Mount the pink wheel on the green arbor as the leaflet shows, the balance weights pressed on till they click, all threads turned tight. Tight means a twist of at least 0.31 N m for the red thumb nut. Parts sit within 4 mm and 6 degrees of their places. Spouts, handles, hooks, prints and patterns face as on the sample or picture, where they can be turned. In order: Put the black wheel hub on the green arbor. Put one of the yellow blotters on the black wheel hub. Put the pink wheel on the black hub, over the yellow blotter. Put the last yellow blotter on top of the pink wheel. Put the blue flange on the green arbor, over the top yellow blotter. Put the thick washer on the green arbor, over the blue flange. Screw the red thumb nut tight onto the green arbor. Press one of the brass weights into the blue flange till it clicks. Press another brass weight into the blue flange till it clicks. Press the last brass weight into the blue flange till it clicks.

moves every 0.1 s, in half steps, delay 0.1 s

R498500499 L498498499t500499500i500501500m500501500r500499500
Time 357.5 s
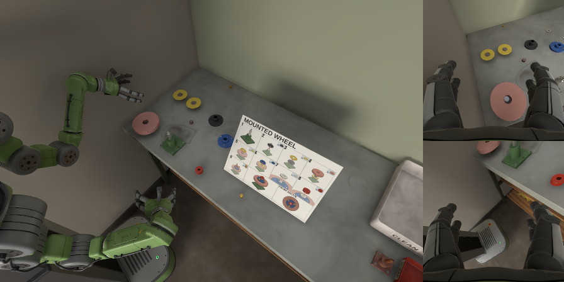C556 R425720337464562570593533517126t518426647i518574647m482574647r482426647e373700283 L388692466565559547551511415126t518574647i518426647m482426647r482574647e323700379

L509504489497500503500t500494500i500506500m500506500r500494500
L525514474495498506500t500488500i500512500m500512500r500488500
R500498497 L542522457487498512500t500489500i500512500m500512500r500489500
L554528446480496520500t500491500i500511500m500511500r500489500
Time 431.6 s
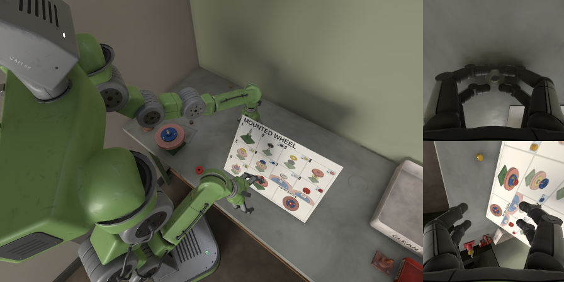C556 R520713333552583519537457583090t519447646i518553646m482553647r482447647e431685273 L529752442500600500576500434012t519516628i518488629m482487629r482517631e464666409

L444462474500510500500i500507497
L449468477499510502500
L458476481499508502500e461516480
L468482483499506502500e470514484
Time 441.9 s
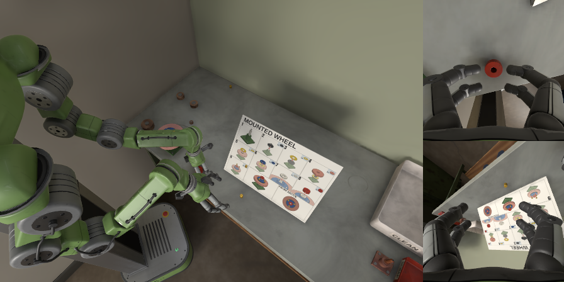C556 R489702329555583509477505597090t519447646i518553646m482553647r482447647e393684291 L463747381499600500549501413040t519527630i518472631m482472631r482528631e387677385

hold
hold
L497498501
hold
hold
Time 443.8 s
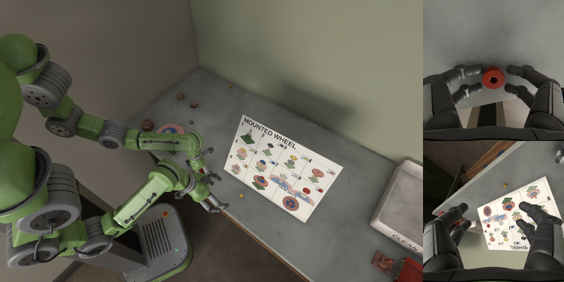C556 R489702330555583509477504597090t519447646i518553646m482553647r482447647e393682290 L463755381500600500549500413040t519527630i518472631m482472631r482528631e388678385

hold
hold
Lt500493500i500506500m500506500r500494500
Lt500488500i500511500m500511500r500489500
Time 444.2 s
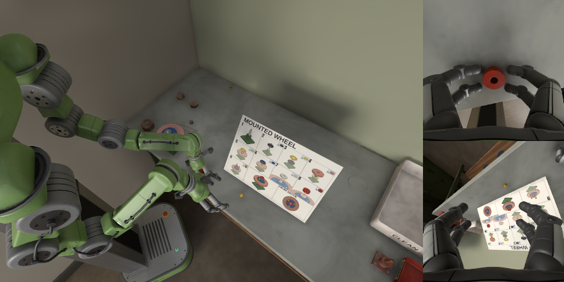C556 R488702330555583509477504597090t519447646i518553646m482553647r482447647e393682290 L463755381500600500549500413039t519527630i518472631m482473631r482528631e387678385

Lt500488500i500512500m500512500r500488500
Li500507500m500505500r500493500
Lt500496500i500505500m500506500r500495500
Lt499506499i500503498m500503498r500498498
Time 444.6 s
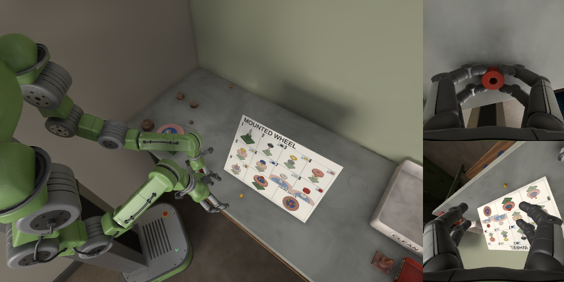C556 R488702330555583509477504597090t519447646i518553646m482553647r482447647e393682290 L463755381500600500549500413017t519515631i518482631m482483631r482517631e387678385

Lt499503497i500508495m500508495r500494496
Lt500500497i500508495m500508495r500492495
Lt500498498
hold
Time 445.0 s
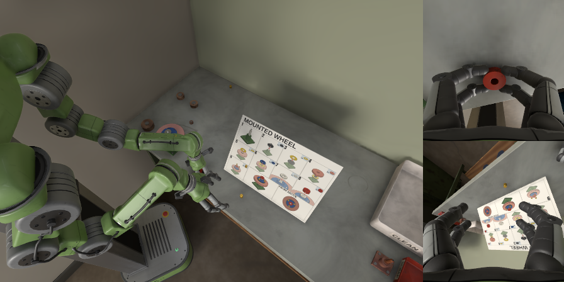C556 R488702330555583509477505597090t519447646i518553646m482553647r482447647e393682290 L463755381500600500549500413018t518518629i518484630m482486630r482517630e387678385

hold
L497474501
L494448504
L487424514500498500500i500508496m500507496r500490495
L475414528500496500500t500498499i500509496m500509495r500489494
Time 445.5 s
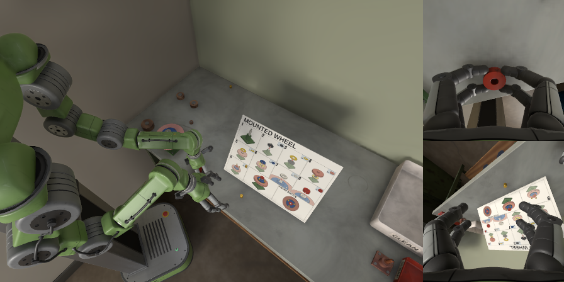C556 R489702330555583509477504597090t519447646i518553646m482553647r482447647e393682290 L463750381500600500549500413018t518519629i518484629m482485630r482517630e386677385

L462414542500494500500t500497499i500510495m500510495r500488494
L450424555499492502500t500496498i500511495m500510494r500487493
L441436566499490502500e453484508
L437448571502490501500e452490505
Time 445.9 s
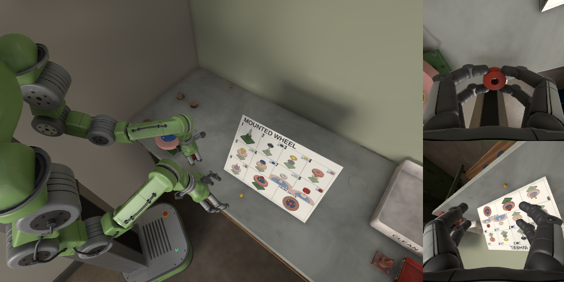C556 R488702330555583509477504597090t519447646i518553646m482553647r482447647e393682290 L455733389501600500553499415018t518519629i518485630m482486630r482517630e378672386

L433458573502490501500e452492501
L432462575501490503500
L433466573501492503500
L437470569501494503500
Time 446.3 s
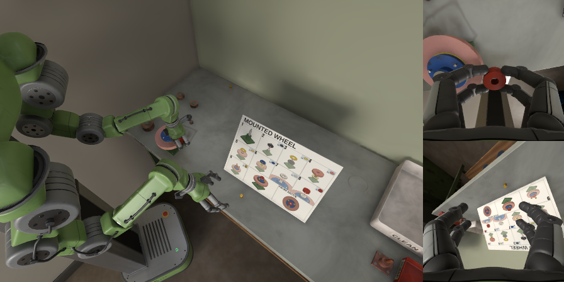C556 R488702330555583509477504597090t519447646i518553646m482553647r482447647e393682290 L442723405501600500559499419018t518519629i518485630m482486630r482517630e367670387

R498498499 L442474562501494503500
L451480553e485500494
L464494539500496500500e490508493
Re502502501 L475508526e493512495
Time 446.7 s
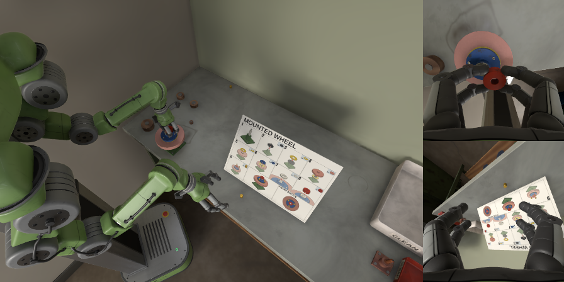C556 R488702330555583509477504597090t519447646i518553646m482553647r482447647e393682290 L430718418500600500562500421018t518519629i518485630m482486630r482517630e361668385

L487512514
L496512505
L498508499502500501500
L498506499
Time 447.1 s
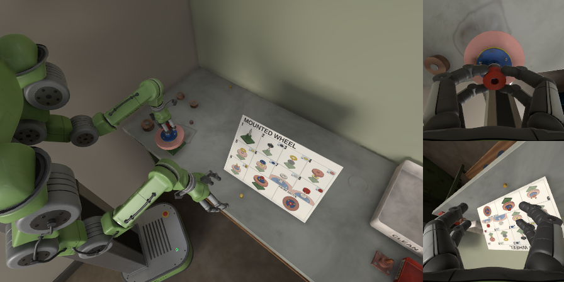C556 R488702330555583509477505597090t519447646i518553646m482553647r482447647e393682290 L427720422500600499563499422018t518519629i518485630m482486630r482517630e361670385

hold
hold
hold
L499502497
L500506496
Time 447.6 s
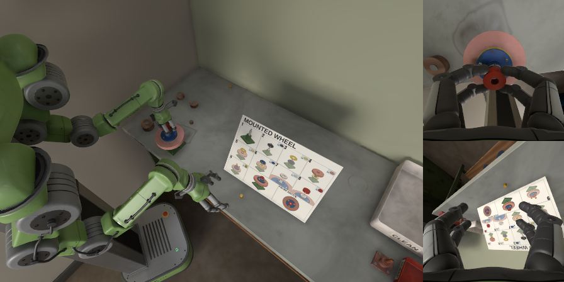C556 R488702330555583509477505597090t519447646i518553646m482553647r482447647e393682290 L427721422500600500563500422018t518519629i518485630m482486630r482517630e360670385

L499508497
L498508499
L498508499
L498506499500508500500
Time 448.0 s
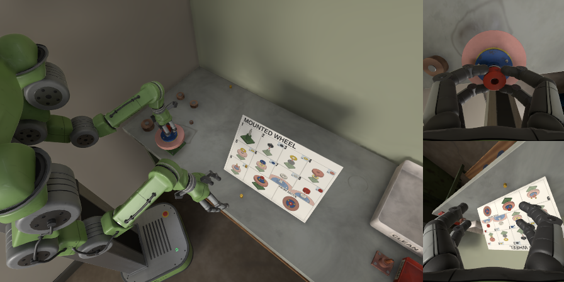C556 R488702330555583509477505597090t519447646i518553646m482553647r482447647e393682290 L427723422500600500563500422018t518519629i518485630m482486630r482517630e360671385

L498502499500544500500
L498502499500582500500
L500500500500602500500
L500498500500606500500
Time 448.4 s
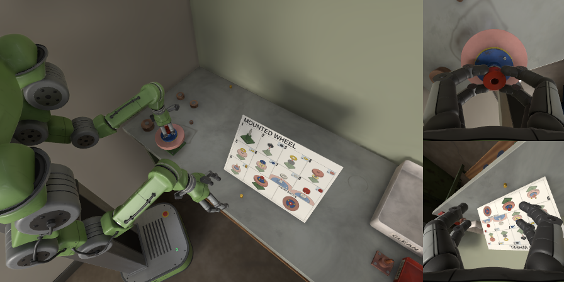C556 R488702330555583509477505597090t519447646i518553646m482553647r482447647e393682290 L427724422500600500536500407018t518519629i518485630m482486630r482517630e360673385

L499498497500608500500
L499498497500606500500
L498500499500606500500
L498500499500606500500
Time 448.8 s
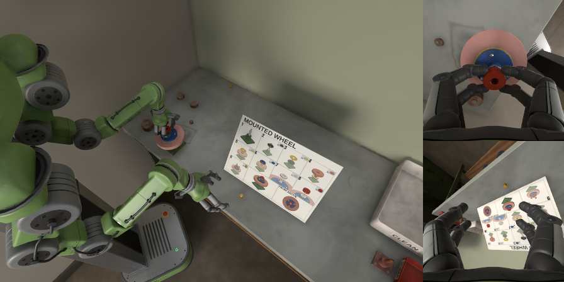C556 R488702330555583509477505597090t519447646i518553646m482553647r482447647e393682290 L427724422500600500459500409018t518519629i518484630m482486630r482517630e361676385

L498498499500606500500
L498498499500606500500t500497499i500511494
L498498499500606500500
L496498498500608500500
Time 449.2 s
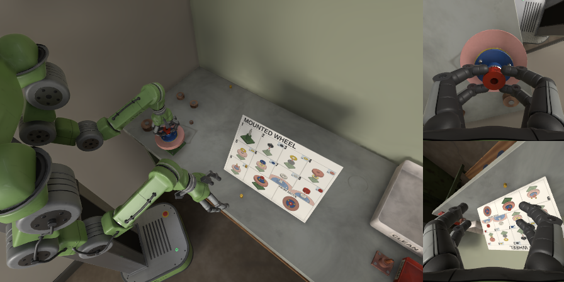C556 R489702330555583509477505597090t519447646i518553646m482553647r482447647e393682290 L427724421500600500406500465018t518518629i518484630m482486630r482517630e361679385

L496498498500608500500
L496498498500606500500
L496498500500606500500
L496498500500606500500
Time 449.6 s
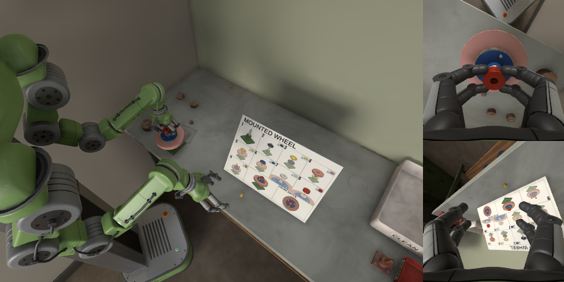C556 R489702330555583509477505597090t519447646i518553646m482553647r482447647e393682290 L427724421500600500409500542018t518518629i518484630m482485630r482517630e362682385

L497498501500606500500e500500500
L497498501500608500500m500511494
L497498501500606500500i500512493e498500499
L497498501500606500500
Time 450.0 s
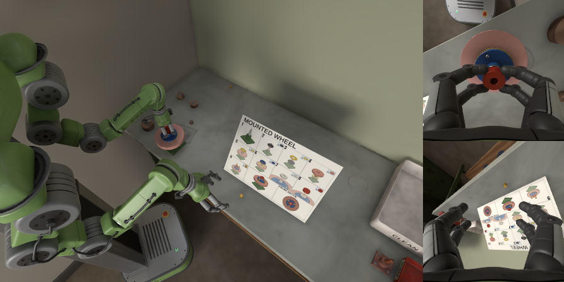C556 R488702330555583509477504597090t519447646i518553646m482553647r482447647e393682290 L427724421500600500466500594018t518518629i518484630m482485630r482517630e362683386

L497498501500606500500e498502499
Re504508502 L497498501501606498500e498496499
L497498501500608500500
L499498502500608500500e502502501
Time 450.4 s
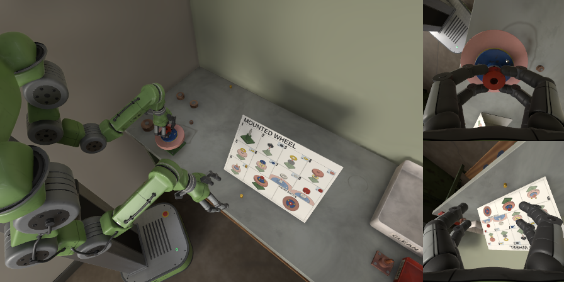C556 R488702330555583509477504597090t519447646i518553646m482553647r482447647e393682290 L427724421500600500543500590018t518518629i518484630m482485630r482517630e362683386

L499498502498606499500e502498501
L499498502498606499500
L499498502500606500500
L500498500500600500500
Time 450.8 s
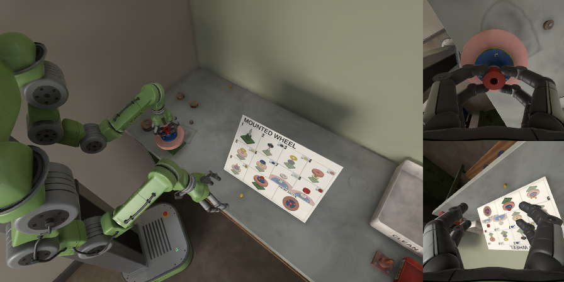C556 R488702330555583509477504597090t519447646i518553646m482553647r482447647e393682290 L427724421500600499594500533018t518518629i518484630m482486630r482517630e362684386

L500498500500562500500
L500498500501524498500
hold
hold
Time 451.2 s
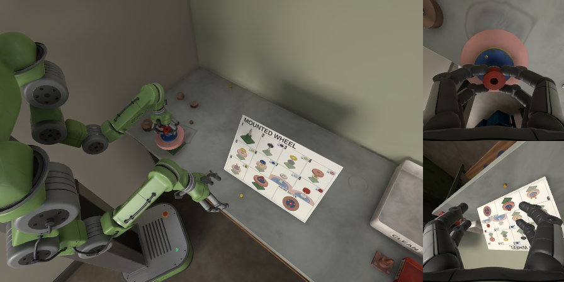C556 R488702330555583509477505597090t519447646i518553646m482553647r482447647e393682290 L427724421500600500599500485018t518518629i518484630m482486630r482517630e363686386

Lt500498500i500509495m500508496r500490495
L500498500500496500500t500499500i500503499m500503499r500496499
L500498500500492500500t500501500i500499500m500499500r500501500
L500498500500482500500t500502500
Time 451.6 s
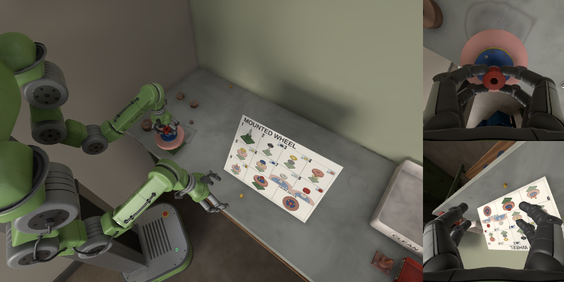C556 R488702330555583509477505597090t519447646i518553646m482553647r482447647e393682290 L427724421500600500599500487018t518518629i518484631m482485630r482517631e362686386

L500498500500448500500t500503500i500498500m500498500r500503500
L500500500500410500500t500503500i500497500m500498500r500503500
L499500497500392500500t500505500i500493500m500493499r500506500
L499500497500388500500t500506501i500491500m500489499r500508500
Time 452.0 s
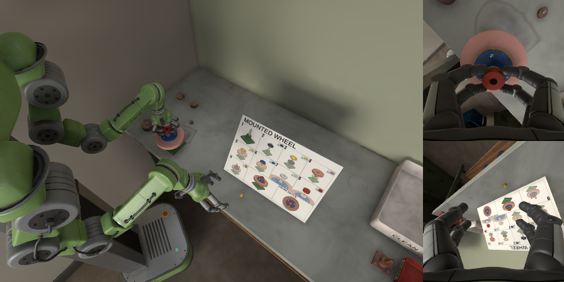C556 R488702330555583509477505597090t519447646i518553646m482553647r482447647e393682290 L427724421500600500594500533024t518522629i518482631m482481631r482520631e362684386

L498500499500388500500
L498498499498388499500m500495501
L498498499498388499500i500498500m500499501
L498500499500388500500
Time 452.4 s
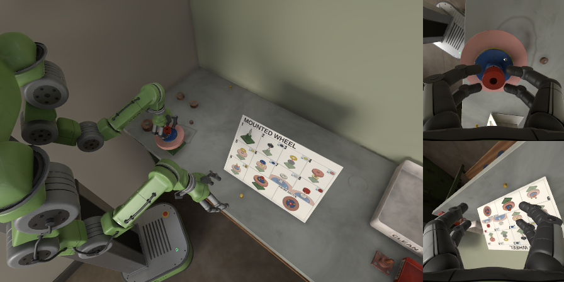C556 R488702330555583509477505597090t519447646i518553646m482553647r482447647e393682290 L427724421500600500540500592037t518527630i518474631m482472630r482527631e361680385

L498500499500388500500m500501500
L498500499500388500500
L498498499500390500500
L500498500500390500500e498488499
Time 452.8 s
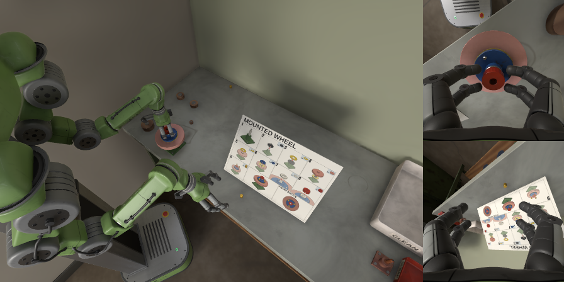C556 R488702330555583509477505597090t519447646i518553646m482553647r482447647e393682290 L427724421500600500459500591038t518527630i518473631m482473631r482527631e360675385

L500500500500388500500
L498500499500388500500
L498500499500388500500
L498498499500388500500
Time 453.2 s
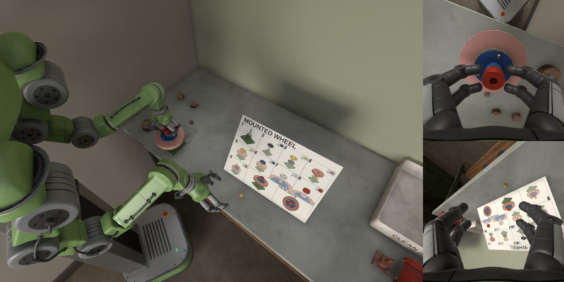C556 R488702330555583509477505597090t519447646i518553646m482553647r482447647e393682290 L427724421500600500405500532038t518527630i518473631m482473631r482527631e360672384

L498498499500390500500e498492499
L498498499500390500500
Re500500500 L500498500500388500500e500504500
L498500499500388500500
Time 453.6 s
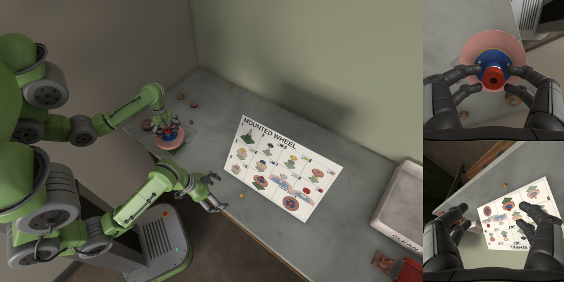C556 R488702330555583509477505597090t519447646i518553646m482553647r482447647e393683290 L427724421500600500412500452038t518527630i518473631m482473631r482527631e360669384

Re500498500 L498500499500388500500e498506499
L498498499500388500500
L500498500500388500500
L498500499500390500500
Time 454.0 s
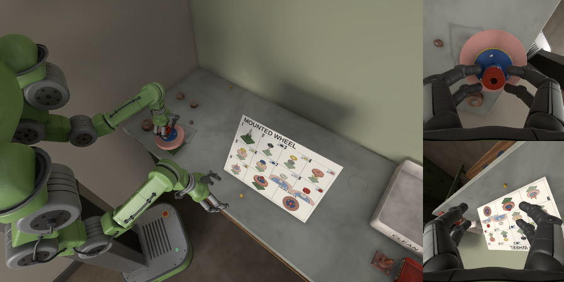C556 R488702330555583509477505597090t519447646i518553646m482553647r482447647e393682290 L427724421500600499477499403038t518527630i518473631m482473631r482527631e360669384

L498500499500390500500
L499498497502388501500
L499498497502388501500
L498500499500396500500
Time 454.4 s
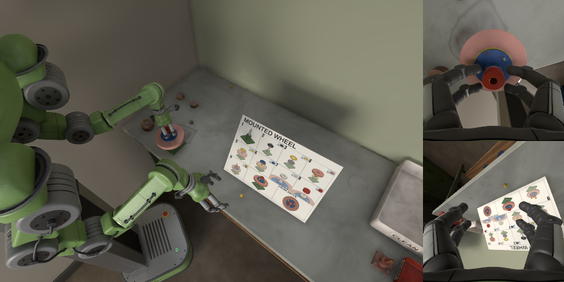C556 R488702330555583509477505597090t519447646i518553646m482553647r482447647e393682290 L427724421499600500556500417038t518527630i518473631m482473631r482527631e360664384

L500500500501434498500
hold
hold
hold
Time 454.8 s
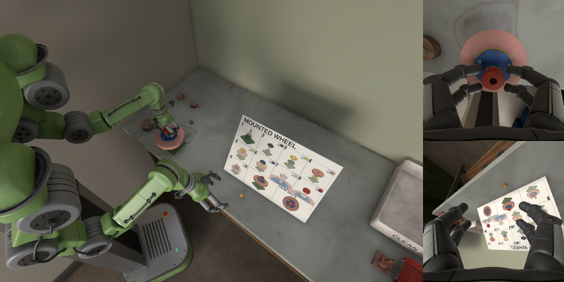C556 R488702330555583509477505597090t519447646i518553646m482553647r482447647e393682290 L427724421500600500583500445038t518527630i518473631m482473631r482527631e359663384

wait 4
Lt500494500i500506500m500506500r500494500e502508501
L498500499500502500500t500489500i500511500m500511500r500489500
L498500499500504500500t500489500i500512500m500512500r500488500
L498498499500512500500t500492500i500505500m500505500r500495500
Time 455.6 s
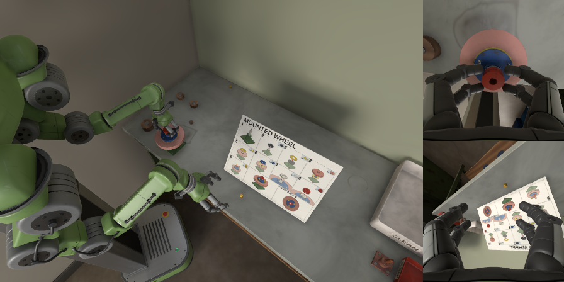C556 R488702330555583509477505597090t519447646i518553646m482553647r482447647e393683290 L427724421500600500583500444028t518521631i518478631m482478631r482522631e359664384

L498498499500548500500i500505500m500505500r500495500
L498500499500588500500t500504498i500504497m500505497r500496498
L498500499500608500500t500502497i500509495m500510495r500492496
L499500497500612500500t500498496i500512493m500513492r500489493
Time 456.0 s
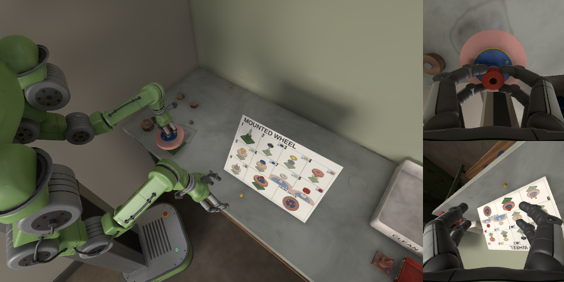C556 R488702330555583509477505597090t519447646i518553646m482553647r482447647e393683290 L427724421500600500559500419017t518517631i518484631m482483631r482516631e359665384

L501500498500612500500m500512493
L501498498500612500500
L499498497500614500500
L499498497500612500500
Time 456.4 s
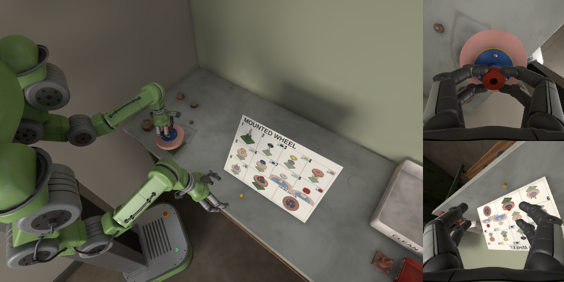C556 R488702330555583509477505597090t519447646i518553646m482553647r482447647e393683290 L427724421500600500480500402018t518518628i518484630m482484631r482516630e360669384

L499498497500612500500
L499498497500612500500
L499498497500612500500
L499498497500612500500
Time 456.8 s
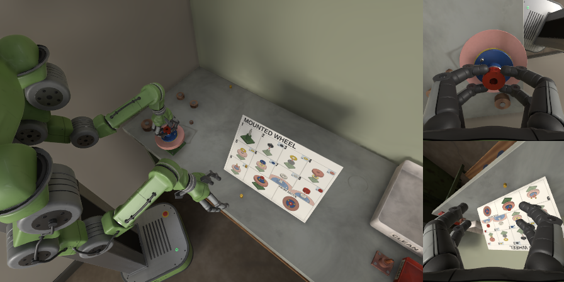C556 R488702330555583509477505597090t519447646i518553646m482553647r482447647e393683290 L427724421500600500414500449018t518518628i518484630m482484630r482516630e360672384

L499498497500612500500
L499498497500612500500
L499498497500614500500
L499498497501612498500m500511494
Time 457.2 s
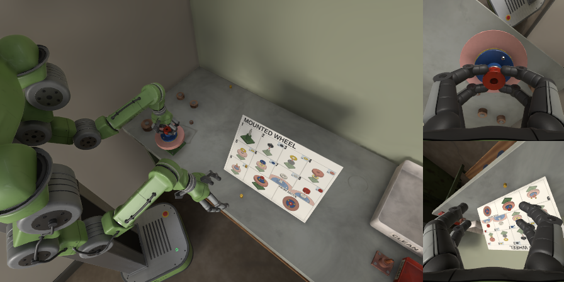C556 R488702330555583509477505597090t519447646i518553646m482553647r482447647e393683290 L427725421500600500404500529018t518518628i518485630m482485630r482516630e361675385

L498498499501612498500
L498498499500612500500
L498498499500612500500
L498498499500612500500
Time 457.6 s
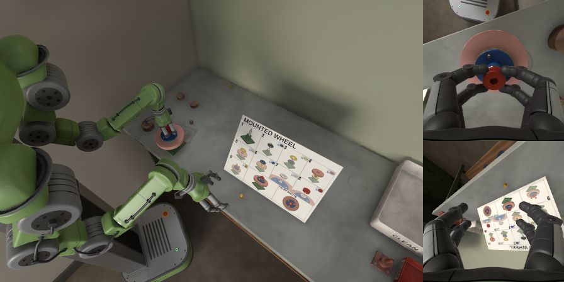C556 R488702330555583509477505597090t519447646i518553646m482553647r482447647e393683290 L427725421500600500457500590018t518518628i518485630m482485631r482517630e361679385

L498498499500612500500
L500498500500612500500
L500498500501612498500
L500498500501612498500e502506501
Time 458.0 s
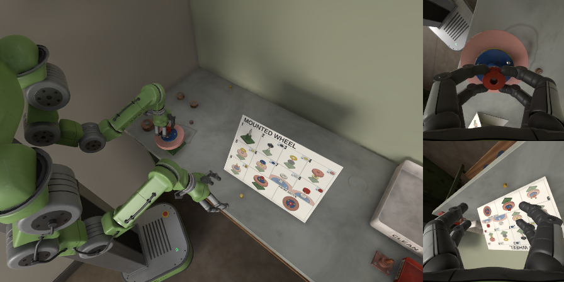C556 R488702330555583509477505597090t519447646i518553646m482553647r482447647e393683290 L427725421500600500537500593018t518518628i518485630m482485631r482516630e362683386

L500498500500612500500
L500498500500612500500
L501498498500612500500
L501498498500604500500
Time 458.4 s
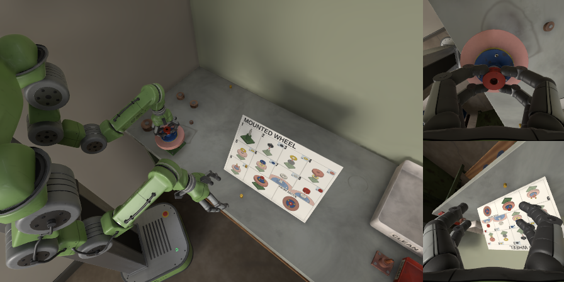C556 R488702330555583509477505597090t519447646i518553646m482553647r482447647e393682290 L427725421500600500594500535018t518518628i518485630m482485631r482517630e362685386

L501498498500566500500
hold
L501498498500504500500
hold
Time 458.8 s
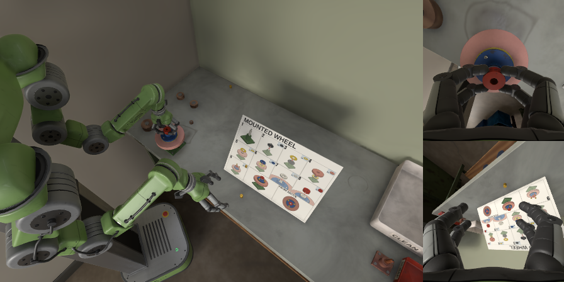C556 R488702330555583509477505597090t519447646i518553646m482553647r482447647e393682290 L427725421500600500599500486018t518518628i518485630m482485631r482516630e363687386

hold
Lt500498499i500508495m500508495r500491495
L501498498500496500500t500499500i500503499m500503499r500497499
L501498498500492500500t500501500i500499500m500499500r500501500
L501498498500482500500t500502500
